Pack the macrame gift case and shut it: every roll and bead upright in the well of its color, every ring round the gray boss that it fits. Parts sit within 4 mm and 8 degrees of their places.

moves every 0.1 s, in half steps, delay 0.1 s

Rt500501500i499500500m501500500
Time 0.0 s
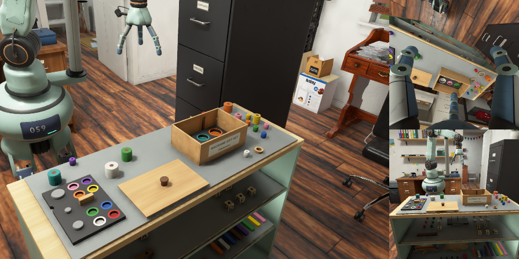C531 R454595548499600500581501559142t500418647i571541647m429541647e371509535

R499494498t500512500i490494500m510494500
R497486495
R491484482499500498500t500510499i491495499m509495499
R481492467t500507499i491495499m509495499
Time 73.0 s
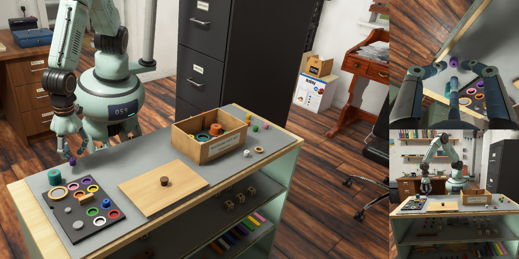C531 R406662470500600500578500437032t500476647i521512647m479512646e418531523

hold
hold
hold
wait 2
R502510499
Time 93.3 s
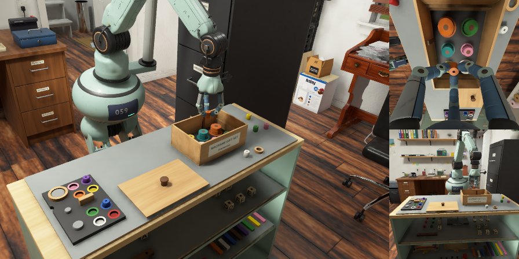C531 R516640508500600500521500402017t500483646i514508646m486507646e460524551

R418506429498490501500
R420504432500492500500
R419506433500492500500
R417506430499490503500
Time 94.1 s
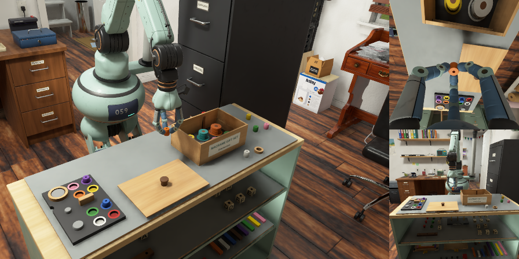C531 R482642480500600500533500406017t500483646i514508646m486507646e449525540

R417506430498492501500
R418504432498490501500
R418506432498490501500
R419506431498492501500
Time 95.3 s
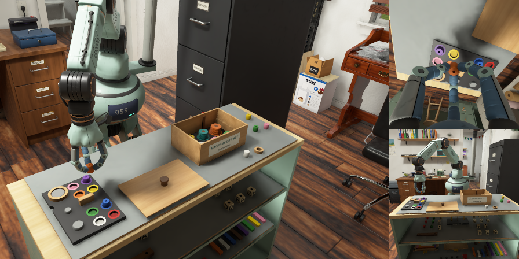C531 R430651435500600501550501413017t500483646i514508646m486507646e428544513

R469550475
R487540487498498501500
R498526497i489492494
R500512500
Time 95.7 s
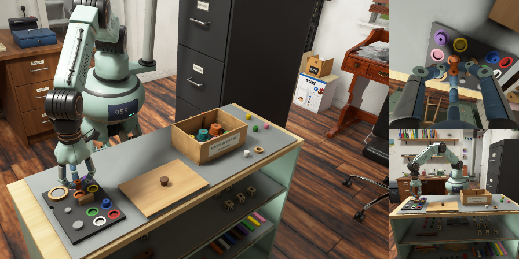C531 R424661430500600500552500414017t500482646i514508646m486507646e425555506

hold
hold
hold
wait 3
R500506500500496500500
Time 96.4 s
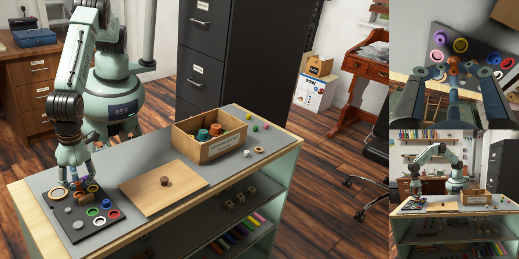C531 R424661430500600500552500414017t500482646i515507646m487507646e425555506

R500514500
R502522499500496500500
R502524499500496500500
R499522498
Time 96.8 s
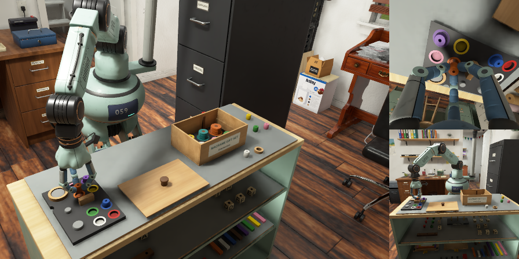C531 R424665430500600500554500416017t500482646i515507646m487507646e425557505

R500518500t500507497i492495496m508495496
R500512500t500502499i497498499m503498499
Rt500499500i501500500m499501500
Rt500497500i503502500m497502500
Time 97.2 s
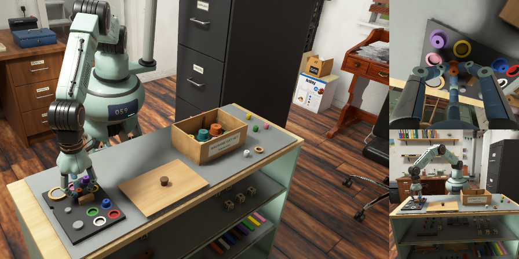C531 R424668430500600500555500416018t500482646i515508647m486507647e425559504

R500500500t500496500i503502500m497502500
hold
Rt500499500i502501500m497502500
R500498500i501501500
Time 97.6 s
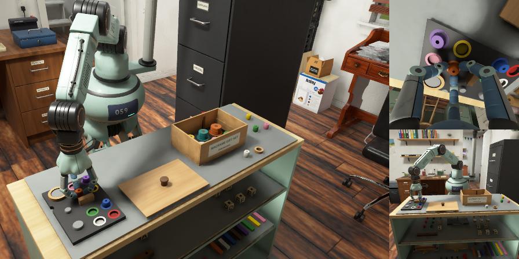C531 R424668430500600500555500416026t500478646i518510647m483510647e425559504

R500490500i501501500
R498478501i501501500m499501500
R501464502
R505456504500498500500t500497501i502502500m498502500
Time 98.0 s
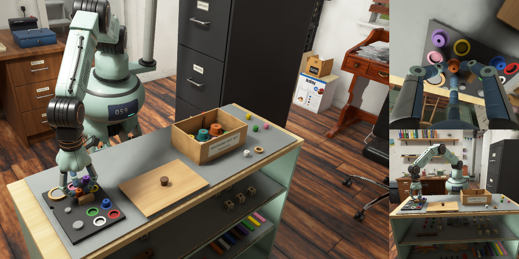C531 R424665430500600500555500416028t500478646i519510647m481511647e425557505

R511450510
R519450519502496499500t500498500m498501500
R530454528502496499500
R540458536500496500500
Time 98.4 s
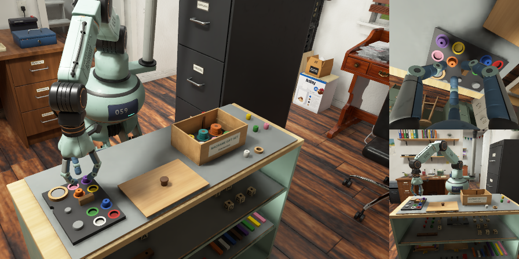C531 R427654433500600500557500418033t500476647i521512647m479512647e426550509

R549466547500494500500
R559474555500492500500
R562482560500494500500
R564488559502494499500
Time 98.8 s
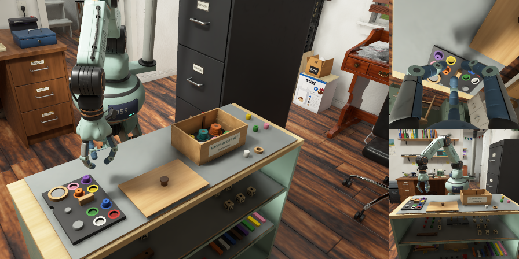C531 R440647445500600499561500420033t500476646i521512647m479512647e432537519

R563492557502492499500
R562496560502492499500
R562496560500492500500
R565496560500492500500
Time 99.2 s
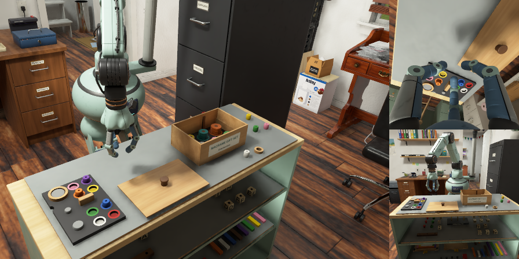C531 R452646457500600500565500424033t500476646i521512647m479512647e437532525

R564496559502492499500
R565498560502492499500
R563498557502492499500
R562498560502492499500
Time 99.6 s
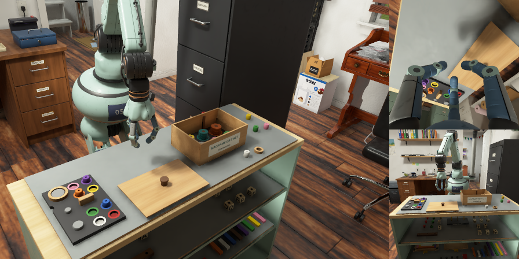C531 R468645471500600500570500428033t500476646i521512647m479512647e443527534

R562498560500492500500
R564496559500492500500
R565496560502492499500
R562498560502492499500
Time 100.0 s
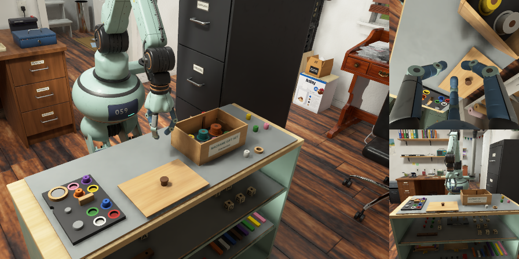C531 R482644484500600500574500433033t500476646i521512647m479512647e448524541

R559498555502492499500
R554498551502492499500
R549498547500492500500
R542498539500494500500
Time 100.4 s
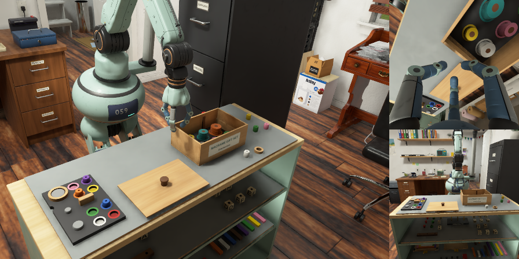C531 R492644494500600500577500437033t500476646i521512647m479512647e451523545

R532498527502496499500
R521498517
R511500510500498500500
hold
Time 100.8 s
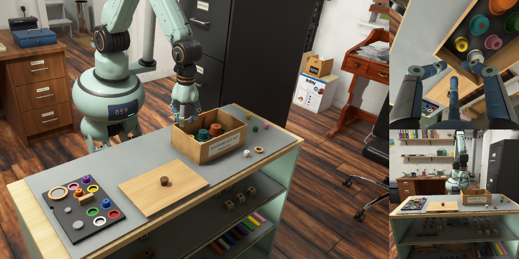C531 R499643500500600500579500439033t500476646i521512647m479512647e454522548

hold
hold
R508500509
R519498519502498499500
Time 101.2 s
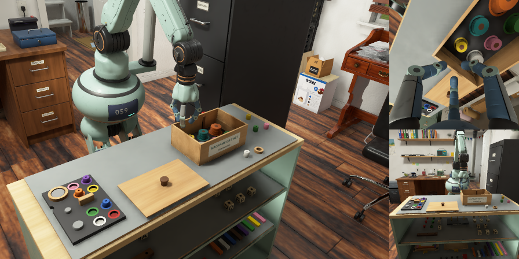C531 R499644501500600500579500439033t500476646i521512647m479512647e454522548

R535498532500494500500
R547498543500492500500
R560498556500492500500
R571496566500492500500
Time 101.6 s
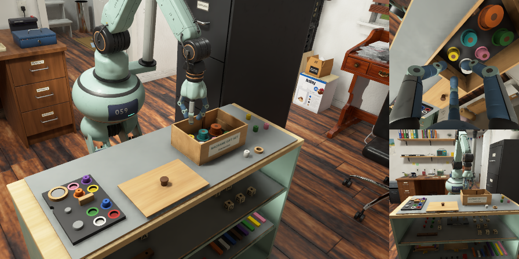C531 R507643508500600500582500443033t500476646i521512647m479512647e457522550

R573496569502490499500
R573498569502490499500
R576498570502490499500
R575496571500490500500
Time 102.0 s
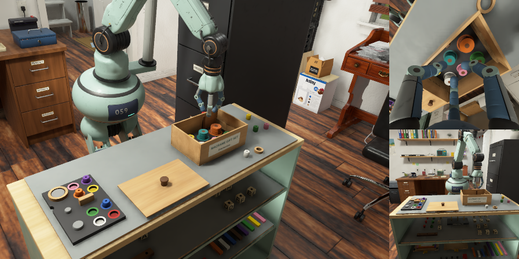C531 R526642525500600500586500449033t500476646i521512647m479512647e466525556

R573498569500490500500
R576500570501490497500
R573504569502490499500
R573506569502490499500
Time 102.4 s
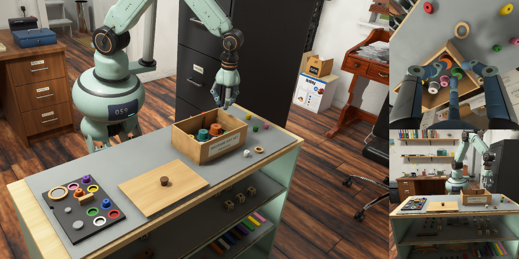C531 R542642540499600500590500456033t500476646i521512647m479512647e474529562

R574512566502492499500
R574516566501492497500
R571522566499492498500
R568532565500492500500
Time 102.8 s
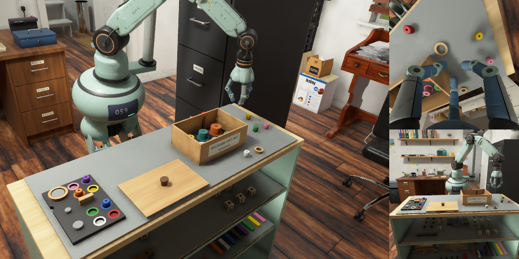C531 R558646555500600499592500462033t500476646i521512647m479512647e485536567

R562546560502492499500
R553556549502492499500
R536556534
R522552519501496497500
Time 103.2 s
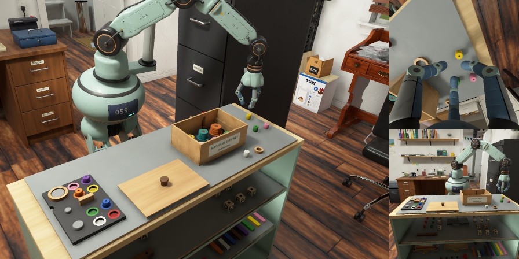C531 R569657566499600500594501466033t500476646i521512647m479512647e495548572

R510538508
R502524503
R500510500
hold
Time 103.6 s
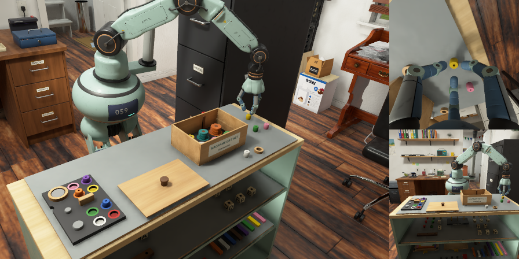C531 R570663567500600500595500468033t500476646i521512647m479512647e498552572

hold
hold
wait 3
R500512500
R500522500
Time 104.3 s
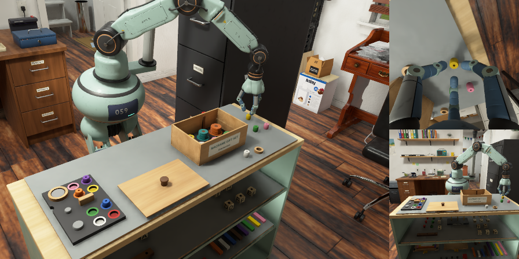C531 R570664567500600500595500468033t500476646i521512647m479512647e498552572

R502526499
R502522499t500504500i496497500m505497500
R500516500
R500508500t500504500i495497500m505497500
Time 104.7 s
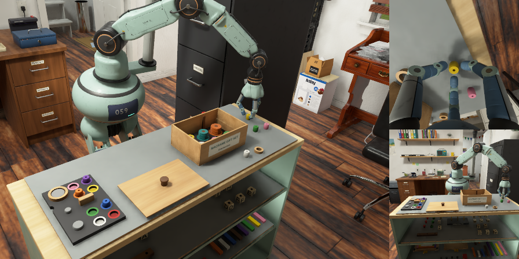C531 R570668567500600500595500468027t500479646i519510647m482511647e499555572

Rt500504500i495498500m505497500
Rt500504500i495498500m505497500
Rt500504501i495497500m505497500
Rt500501499i497498498m503498498
